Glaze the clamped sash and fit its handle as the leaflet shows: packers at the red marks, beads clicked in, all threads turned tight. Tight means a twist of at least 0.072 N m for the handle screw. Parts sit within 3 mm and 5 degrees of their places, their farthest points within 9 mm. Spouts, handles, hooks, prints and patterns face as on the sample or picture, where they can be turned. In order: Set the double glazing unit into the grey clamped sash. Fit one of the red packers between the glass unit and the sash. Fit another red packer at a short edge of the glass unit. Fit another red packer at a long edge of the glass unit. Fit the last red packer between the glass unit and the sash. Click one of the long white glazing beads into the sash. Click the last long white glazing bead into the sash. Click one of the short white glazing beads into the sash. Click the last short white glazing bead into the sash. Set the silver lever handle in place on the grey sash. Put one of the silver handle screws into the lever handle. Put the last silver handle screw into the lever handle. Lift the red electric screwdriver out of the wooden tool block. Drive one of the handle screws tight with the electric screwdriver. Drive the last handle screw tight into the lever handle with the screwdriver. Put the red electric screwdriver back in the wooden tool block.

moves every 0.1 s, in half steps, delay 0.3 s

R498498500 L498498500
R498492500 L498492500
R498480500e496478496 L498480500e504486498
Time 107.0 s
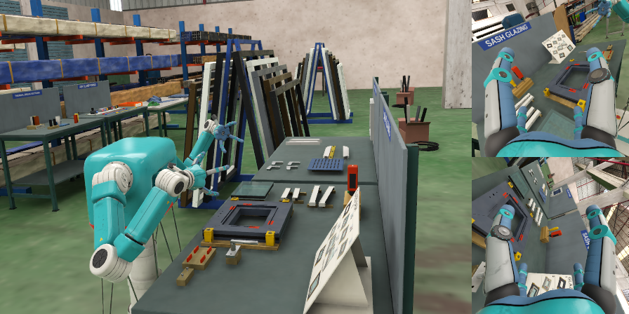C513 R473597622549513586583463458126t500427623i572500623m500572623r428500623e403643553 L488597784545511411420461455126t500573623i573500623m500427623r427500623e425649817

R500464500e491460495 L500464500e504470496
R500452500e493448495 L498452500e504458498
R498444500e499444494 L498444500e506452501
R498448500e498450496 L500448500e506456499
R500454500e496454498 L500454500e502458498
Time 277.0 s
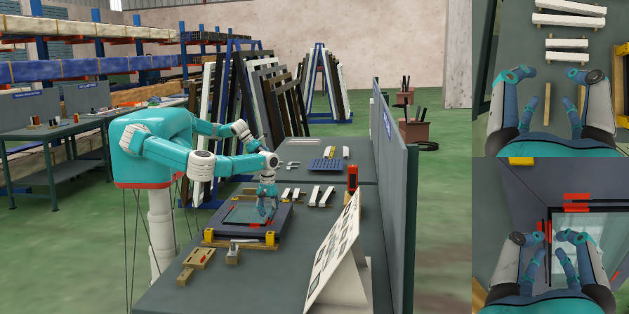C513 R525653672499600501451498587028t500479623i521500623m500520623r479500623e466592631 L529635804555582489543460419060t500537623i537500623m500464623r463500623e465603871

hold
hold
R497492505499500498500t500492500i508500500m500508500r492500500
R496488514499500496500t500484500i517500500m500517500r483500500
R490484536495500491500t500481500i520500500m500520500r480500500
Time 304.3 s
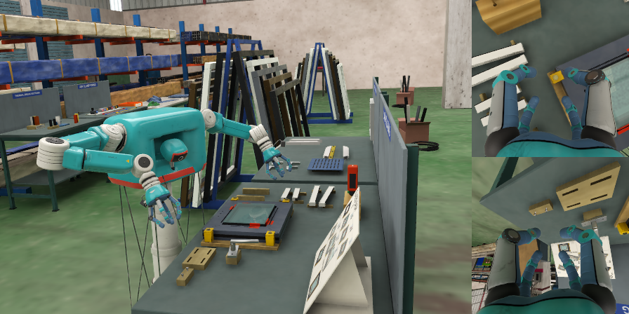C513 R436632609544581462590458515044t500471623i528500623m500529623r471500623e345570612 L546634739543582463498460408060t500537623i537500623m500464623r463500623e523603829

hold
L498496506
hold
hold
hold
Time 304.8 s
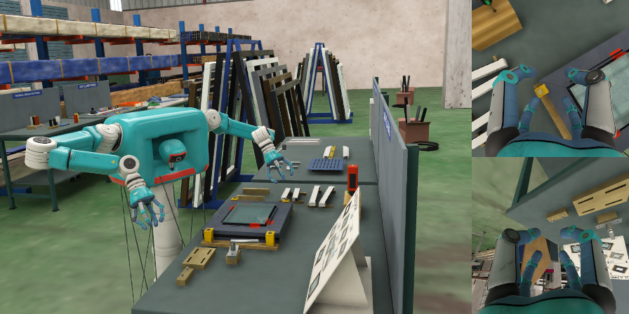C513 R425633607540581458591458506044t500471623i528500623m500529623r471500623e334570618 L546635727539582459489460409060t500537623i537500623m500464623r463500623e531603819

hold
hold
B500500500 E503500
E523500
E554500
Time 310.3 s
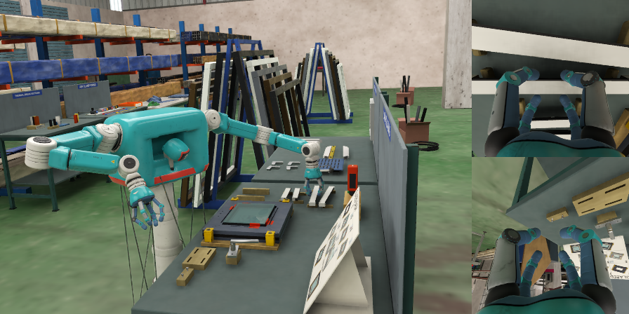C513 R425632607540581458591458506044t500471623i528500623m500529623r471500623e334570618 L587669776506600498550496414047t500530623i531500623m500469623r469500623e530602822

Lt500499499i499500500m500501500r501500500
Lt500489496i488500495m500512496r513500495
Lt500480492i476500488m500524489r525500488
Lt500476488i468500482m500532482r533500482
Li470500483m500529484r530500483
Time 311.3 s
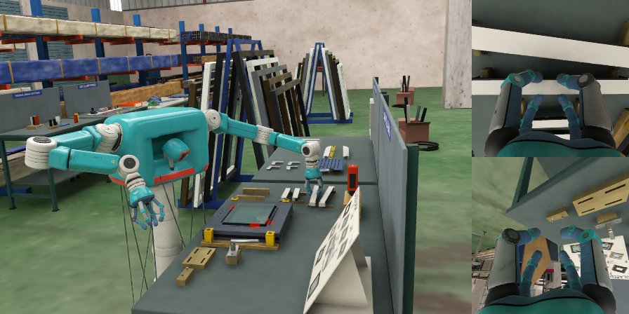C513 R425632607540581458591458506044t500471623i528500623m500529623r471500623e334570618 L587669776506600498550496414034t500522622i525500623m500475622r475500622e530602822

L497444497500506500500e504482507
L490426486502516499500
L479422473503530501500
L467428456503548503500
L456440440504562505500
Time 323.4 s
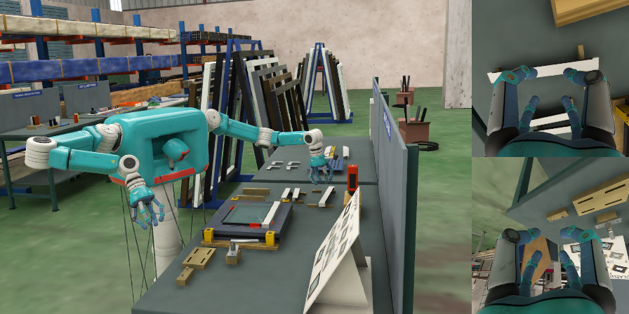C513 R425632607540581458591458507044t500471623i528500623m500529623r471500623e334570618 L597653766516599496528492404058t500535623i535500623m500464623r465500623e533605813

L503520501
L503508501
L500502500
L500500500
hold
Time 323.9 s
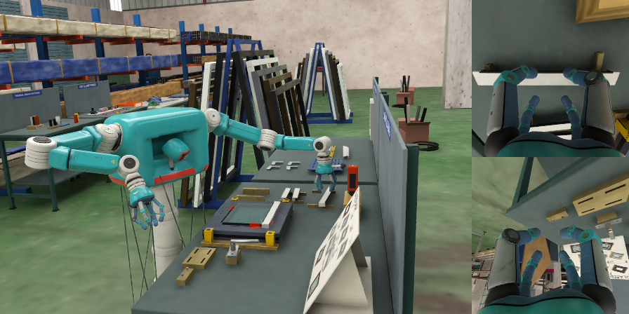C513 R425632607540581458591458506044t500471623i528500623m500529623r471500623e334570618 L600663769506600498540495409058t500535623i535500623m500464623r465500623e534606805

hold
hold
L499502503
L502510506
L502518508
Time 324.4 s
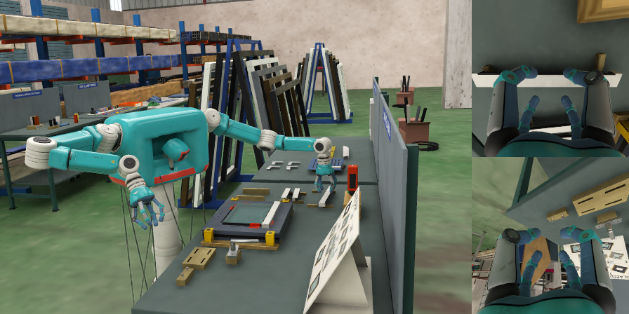C513 R425632607540581458591458506044t500471623i528500623m500529623r471500623e334570618 L601663769506600498540495408058t500535623i535500623m500464623r465500623e534606805

L502520508
L502518506
L499512503
hold
hold
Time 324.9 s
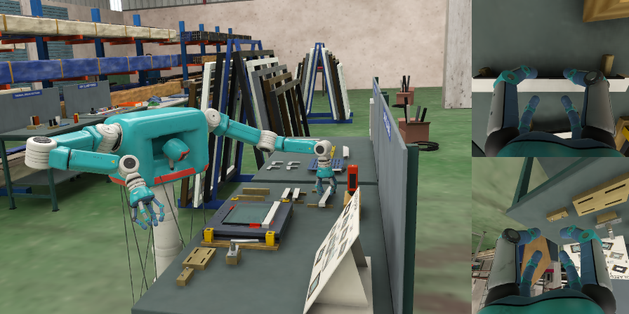C513 R425632607540581458591458506044t500471623i528500623m500529623r471500623e334570618 L601667770506600498540495408058t500535623i535500623m500464623r465500623e534607804

hold
L501498502t500495500i495500500m500506500r505500500
hold
Lt500495500i495500500r505500500
Lt500495500i495500500m500506500r505500500
Lt500495500i495500500m500506500r505500500
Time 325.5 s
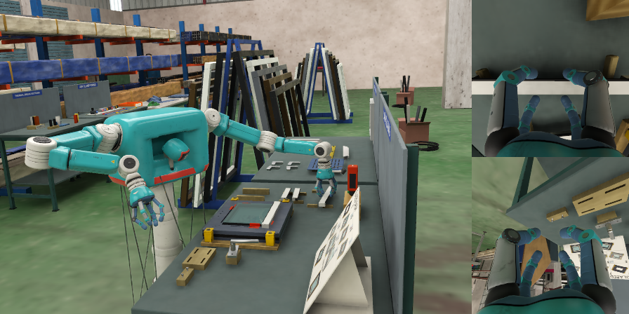C513 R425632607540581458591458506044t500471623i528500623m500529623r471500623e334570618 L601669771506600498540495408053t500533623i533500623m500466623r466500623e534608804

Lt500495500i495500500m500506500r505500500
Li495500500m500501500r505500500
Lt500495498i493500498m500508497r508500498
Lt500486494i481500492m500521491r520500492
Lt500479489i471500484m500531483r530500484
Lt500478489i470500483m500531482r531500482
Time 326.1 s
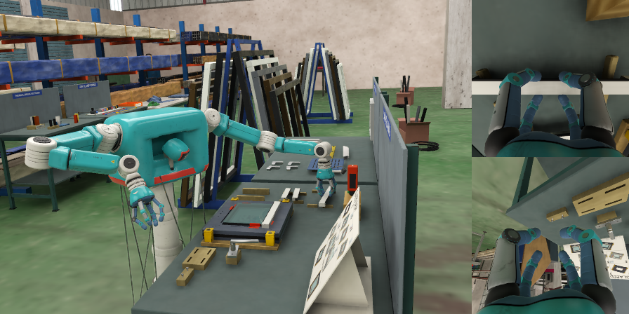C513 R425632607540581458591458506044t500471623i528500623m500529623r471500623e334570618 L601669771506600498540495408041t500527624i527500624m500472624r472500624e534608804

L498498501501500502500t500481490
hold
hold
L500494500
L498484501
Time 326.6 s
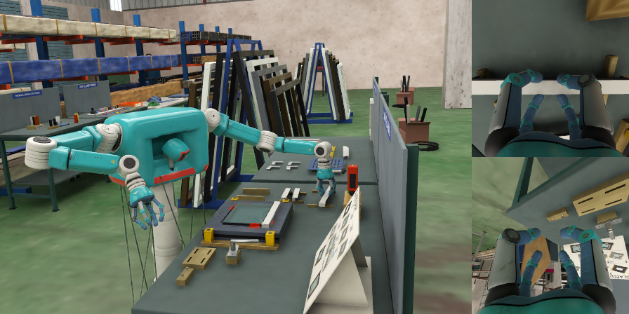C513 R425632607540581458591458506044t500471623i528500623m500529623r471500623e334570618 L601669771506600498540496408034t500523622i525500623m500475623r475500623e534608804

L498462501
L491442499
L476426489499500498500e498490528
L456420478499498496500
L432426464499498496500
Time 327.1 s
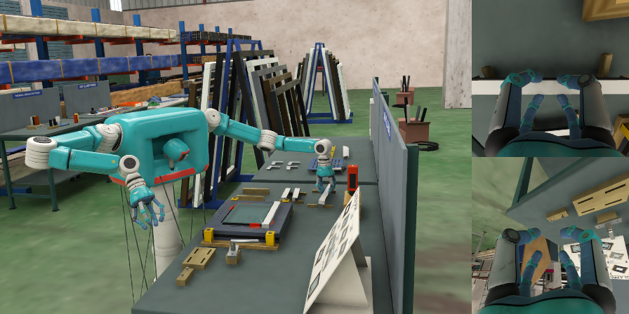C513 R425632607540581458591458506044t500471623i528500623m500529623r471500623e334570618 L601664770506600498540496408034t500523622i525500623m500475623r475500623e534607805

L414440453499498496500
L401456443499498496500
L393466439498496494500e492504515
L390478436498496494500e497498509
L388486436496498495500e501496497
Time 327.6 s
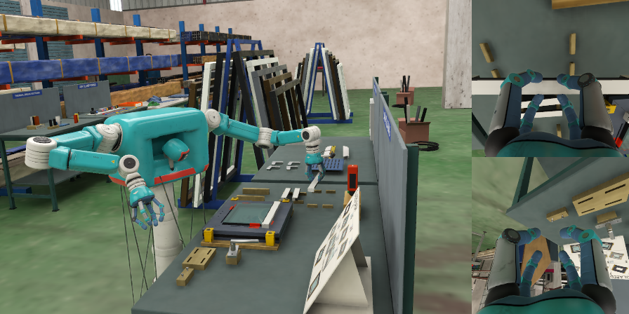C513 R425632607540581458591458506044t500471623i528500623m500529623r471500623e334570618 L588648762509600497541494409034t500523622i525500623m500475623r475500623e533605814

L388492434497498497500e508492487
L388496434497498497500e515486474
L387498432496498495500e519486461
L388498434496496495500e521490445
L388496434496496495500e524486428
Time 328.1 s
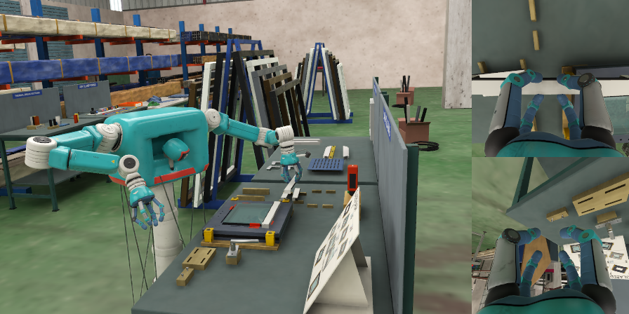C513 R425632607540581458591458506044t500471623i528500623m500529623r471500623e334570618 L556643743515599496543490410034t500523622i525500623m500475623r475500623e532605815

L388496436e521486414
L388498436499498496500e516484397
L388498434496496495500e513474385
L389500434496496495500e505466373
L388502436497498497500e493458364
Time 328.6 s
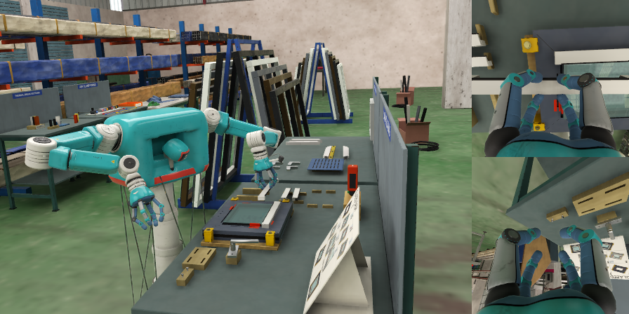C513 R425632607540581458591458506044t500471623i528500623m500529623r471500623e334570618 L529643727519598495545486412034t500523622i525500623m500475623r475500623e538601798

L389506438499498496500e477460358
L396508442498496494500e462466365
L414512453e457486394
L432518464497498499500e462494424
L458524480e473494452
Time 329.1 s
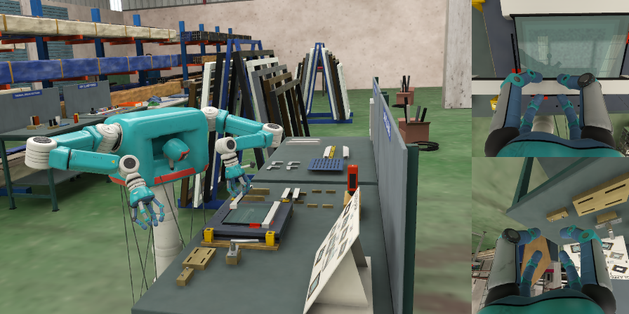C513 R425632607540581458591458506044t500471623i528500623m500529623r471500623e334570618 L497645708525597493546482413034t500523622i525500623m500475623r475500623e537592764

L480524489e485500478
L492518496
L498510501
hold
hold
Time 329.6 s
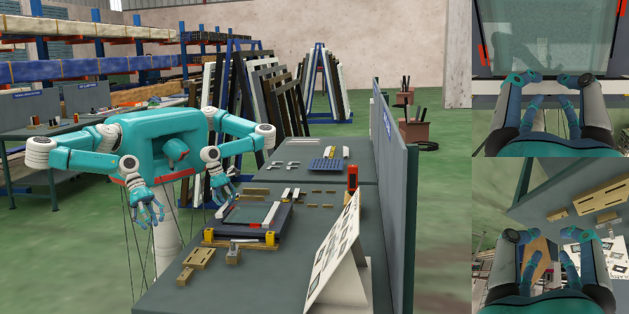C513 R425632607540581458591458506044t500471623i528500623m500529623r471500623e334570618 L485651700527596493547480414034t500523622i525500623m500475623r475500623e529590745

L500498500
L500498500499500498500
hold
L499496503
hold
L501500502501500502500
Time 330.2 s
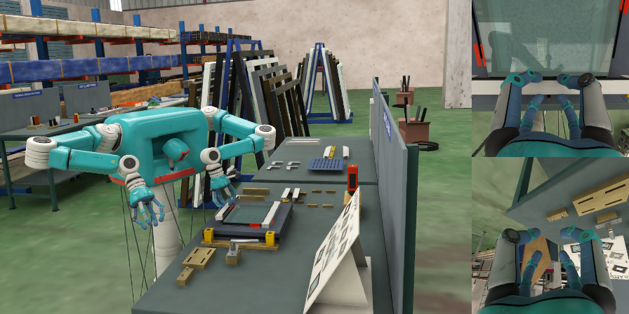C513 R425632607540581458591458506044t500471623i528500623m500529623r471500623e334570618 L485653700527596493547480414034t500523622i525500623m500475623r475500623e528591745

L503502503503500503500
L503506501
L501508502
L498510501
L498510501
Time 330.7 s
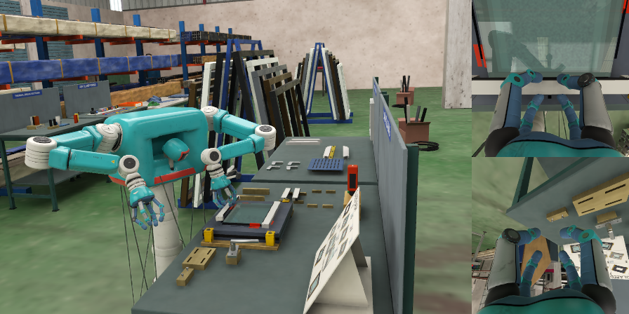C513 R425632607540581458591458506044t500471623i528500623m500529623r471500623e334570618 L485653701526596494547481414034t500523622i525500623m500475623r475500623e529591745

L500508500
L500506500
hold
L499502503
L501504502
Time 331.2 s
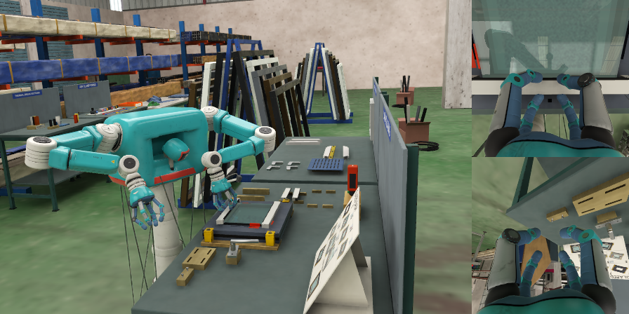C513 R425632607540581458591458506044t500471623i528500623m500529623r471500623e334570618 L485657701526596494547482414034t500523622i525500623m500475623r475500623e528593746

L501504502
hold
hold
L501498502
L499492503
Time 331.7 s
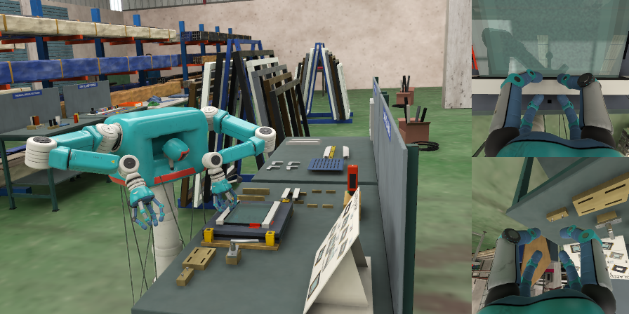C513 R425632607540581458591458506044t500471623i528500623m500529623r471500623e334570618 L486658700525597494547482414034t500523622i525500623m500475622r475500622e529594746

L499488503
L500488500
L500490500
L498492501
hold
hold
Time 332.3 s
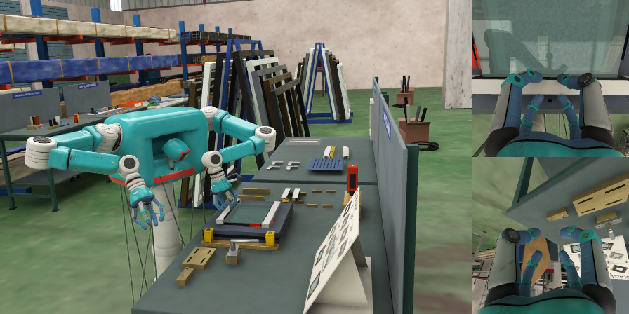C513 R425632607540581458591458506044t500471623i528500623m500529623r471500623e334570618 L486657701526596494547482414034t500523622i525500623m500475622r475500622e529593746

hold
L499500503500498492500
L497502503498498486500
L497502503499500490500
L499502503
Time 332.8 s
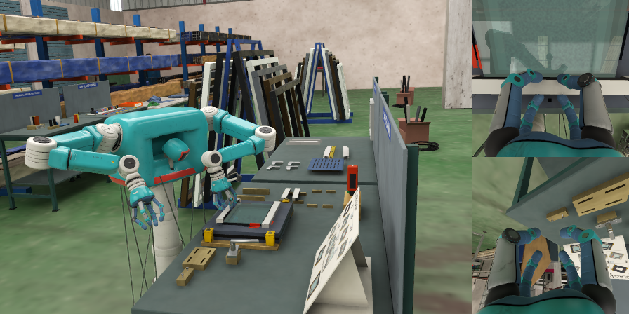C513 R425632607540581458591458506044t500471623i528500623m500529623r471500623e334570618 L486656700527596494547481414034t500523622i525500623m500475622r475500622e529593746

L501504502
L500504500
L498504501r529500485
hold
L501504502
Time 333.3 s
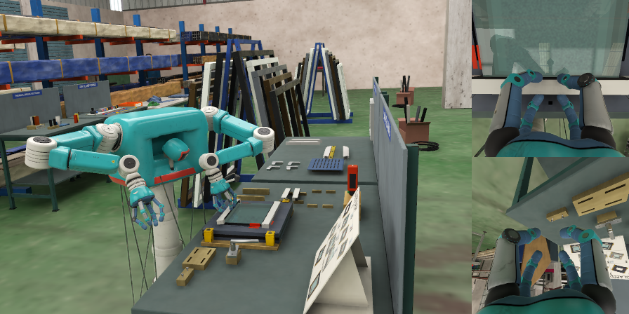C513 R425632607540581458591458506044t500471623i528500623m500529623r471500623e334570618 L486657701532594493546478414034t500523622i525500623m500475622r475500622e527593744

hold
hold
hold
L498496501500500500500
hold
hold
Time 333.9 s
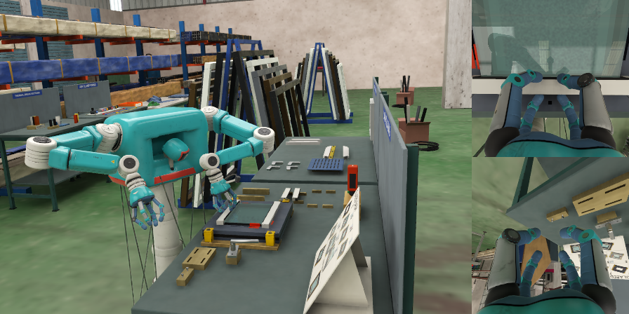C513 R425632607540581458591458506044t500471623i528500623m500529623r471500623e334570618 L485658701531595494547479414035t500523622i525500623m500475622r475500621e527594744

hold
L501502502m500530484r529500485
L501502502498500494500t500484492i474500486m500525488r525500488
L501504504498500492500t500495497i488500494m500511496r511500496
Lt500506500i503500499m500497501r497500501
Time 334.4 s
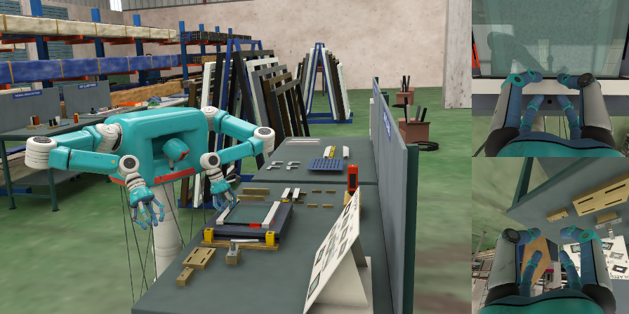C513 R425632607540581458591458506044t500471623i528500623m500529623r471500623e334570618 L485657700529595494547480414035t500523622i525500623m500475622r475500622e527594745

Lt500509501i506500500m500493502r493500502
Lt500509501i507500500m500491502r491500502
Lt500505501m500493501r493500501
Li503500500m500497500r497500500
hold
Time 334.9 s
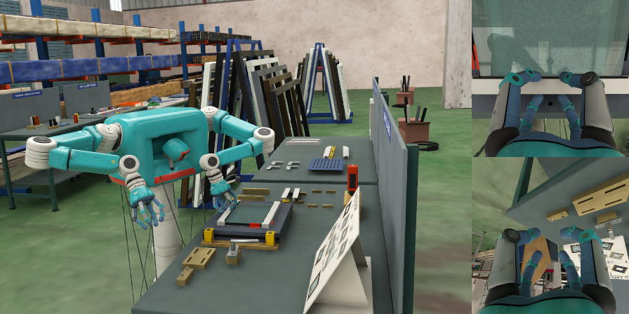C513 R425632607540581458591458506044t500471623i528500623m500529623r471500623e334570618 L486658701532595493546478414044t500529623i528500623m500472623r472500622e527594744

L500496500i499500500m500501500r501500500
L500492500
L500484500
L501478502
L504478501502500506500
L512484498505500515500
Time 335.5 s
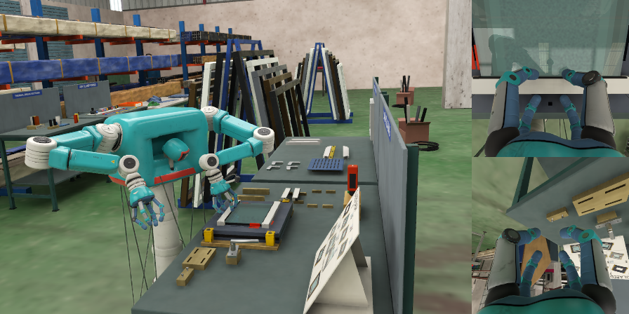C513 R425632607540581458591458506044t500471623i528500623m500529623r471500623e334570618 L486658701532594493546478414051t500532623i532500623m500468623r468500623e527594744

L522492495507500523500
L527498492509500529500
L521504493507500521500
L508508498501500510500
L500512500
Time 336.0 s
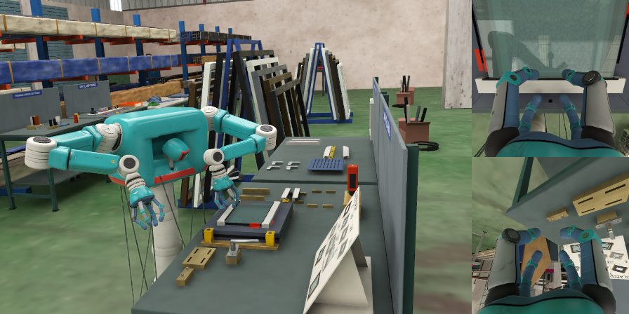C513 R425632607540581458591458506044t500471623i528500623m500529623r471500623e334570618 L487654700525597495548483414051t500532623i531500623m500468623r468500623e530591748

L498512501
L498514501
L500520500
L501524502
L501526502
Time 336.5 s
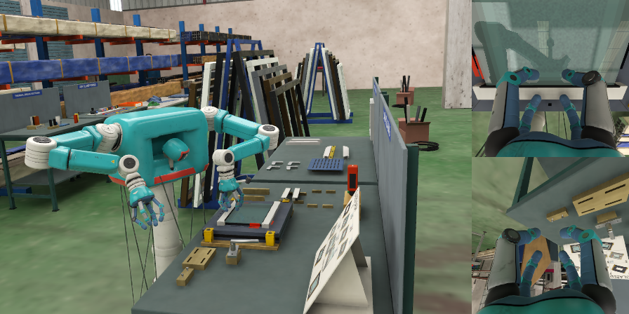C513 R425632607540581458591458506044t500471623i528500623m500529623r471500623e334570618 L491656699513599498549492413050t500532623i531500623m500468623r469500623e532592752

L501526502r499500502
Lm500500502
Lm500499503r498500503
hold
Lt500502500i503500500m500497504r495500503
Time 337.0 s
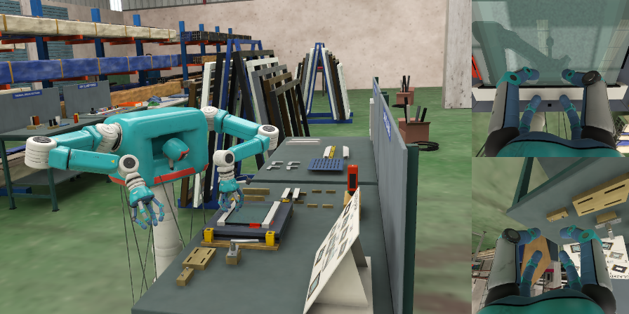C513 R425632607541581458591458507044t500471623i528500623m500529623r471500623e334570618 L491657699511599498549493413050t500532623i531500623m500468621r469500622e532593752

L501522502t500503500i504500500m500495504r493500503
L501518502m500494504r492500503
L501508502m500493504r491500503
L501496502499500498500m500492503r490500503
L502482506496502499500m500491503r489500503
L507466515491506499500m500491501r492500501
L522454529486516496500m500499499r500500499
L539452544483528493500m500503498r504500498
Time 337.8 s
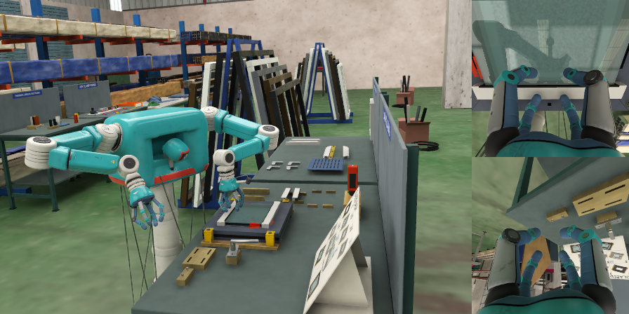C513 R425632607540581458591458506044t500471623i528500623m500529623r471500623e334570618 L491656699511599498549493413054t500535623i535500623m500468624r466500624e533592752

L559458561485540492500m500504498r505500498
L575466573491548492500
L584474581504550492500e526440630
L585480587515552493500r501500500e510436618
L583488592519552494500e500442615
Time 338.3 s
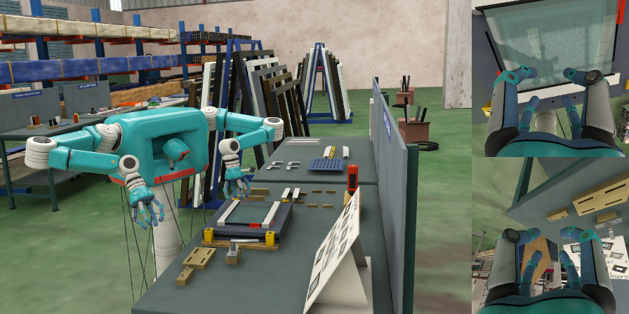C513 R425632607540581458591458506044t500471623i528500623m500529623r471500623e334570618 L499646708513598485530481407059t500535623i535500623m500463624r463500624e540584768

L580494595519550494500e487448607
L577498600517550493500
L575498600514550491500
L572500603514550490500
L570504604513550488500
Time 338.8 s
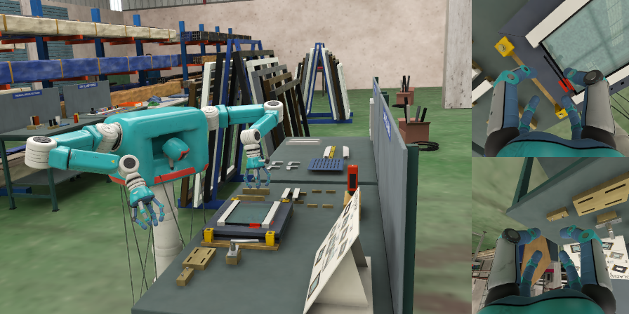C513 R425632607540581458591458506044t500471623i528500623m500529623r471500623e334570618 L519642729511599488488489401057t500535623i535500623m500464623r464500623e542569801

L562512604513552488500
L553522605511552488500
L546534601511550495500
L544546595512546505500
L540552574510538512500
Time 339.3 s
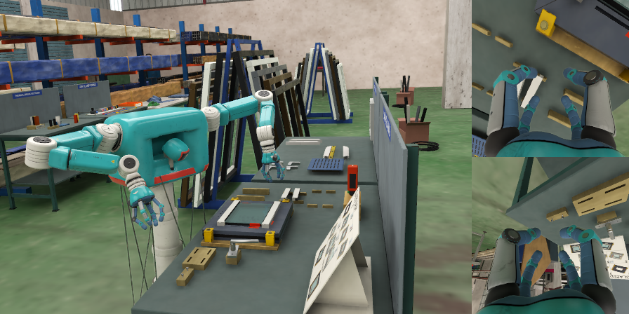C513 R425632607540581458591458506044t500471623i528500623m500529623r471500623e334570618 L540643759515599495442505419057t500535623i535500623m500464623r464500623e531558827

L533552553509530514500
L522548531505518511500
L512542513502508506500
L505530503
L502518499
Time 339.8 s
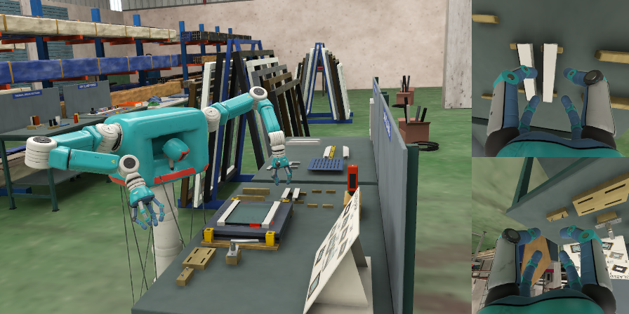C513 R425632607540581458591458507044t500471623i528500623m500529623r471500623e334570618 L551655781509600498415506447057t500535623i535500623m500464623r464500623e526556835

L500508500
hold
hold
L503504501
L504510505
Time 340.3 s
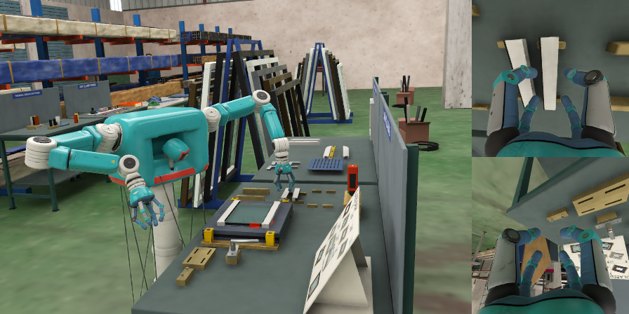C513 R425632607540581458591458506044t500471623i528500623m500529623r471500623e334570618 L553663783506600498413505450057t500535623i535500623m500464623r464500623e528560833

L504516507
L504518507
L503514503502500499500
L501510502
hold
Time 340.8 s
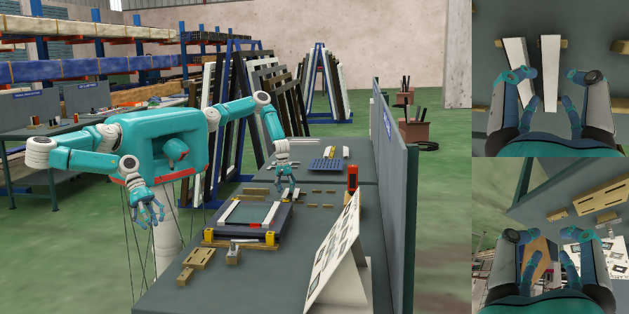C513 R425632607540581458591458506044t500471623i528500623m500529623r471500623e334570618 L553665784506600498413505450057t500535623i535500623m500464623r464500623e529562832

hold
hold
Lt500494500i495500500m500505500r505500500
hold
Li495500500m500505500r505500500
Lt500494500i495500500m500505500r505500500
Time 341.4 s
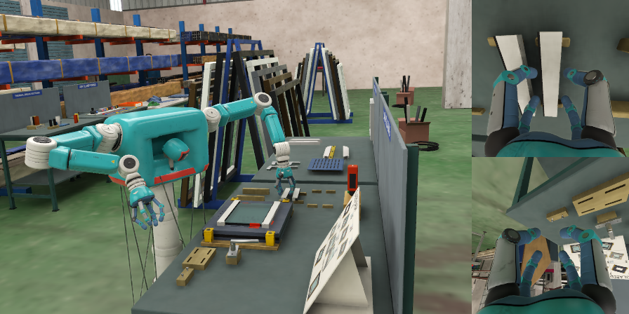C513 R425632607540581458591458506044t500471623i528500623m500529623r471500623e334570618 L554668785507600499413505450057t500535623i535500623m500464623r464500623e530563831

Lt500494500i495500500m500505500r505500500
Lt500494500i495500500m500505500r505500500
Lt500499500i495500500m500505500r505500500
Li500500499m500501500r505500500
Lt500494498i493500498m500507498r506500498
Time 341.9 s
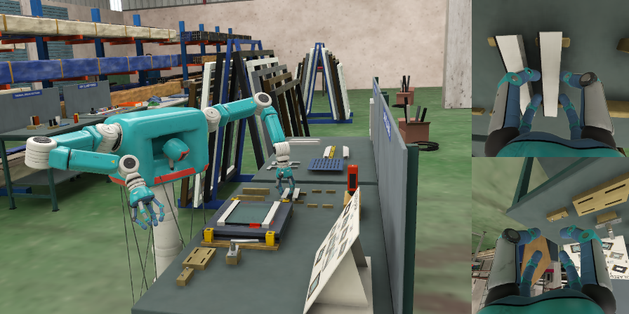C513 R425632607540581458591458506044t500471623i528500623m500529623r471500623e334570618 L554668785507600499413505450044t500528623i529500623m500470623r470500623e530563831

Lt500484494i481500492m500519492r518500492
Lt500477489i470500485m500530484r528500485
Lt500477488i468500482m500531482r530500482
hold
hold
